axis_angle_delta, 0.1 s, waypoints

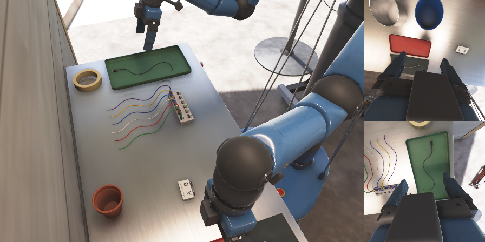R 546 -278 153, 27 -4 -96, -9 -100 2, 94. L 627 398 161, 7 2 -100, -11 -99 -3, 92. Camera 778 559 729, -26 -59 -76, -91 41 0

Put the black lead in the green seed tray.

done
